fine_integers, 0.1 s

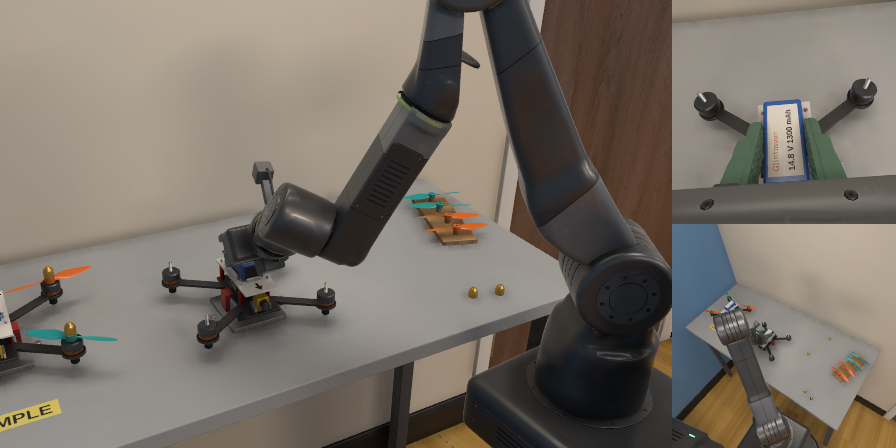R 476 313 96, 79 -6 -61, -7 -100 0, 33. Camera -379 734 624, 74 -51 -45, -56 -83 3
47638,31319,9623,27932,-1058,13662,3322

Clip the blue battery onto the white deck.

47699,31289,9559,27930,-1049,13645,4623
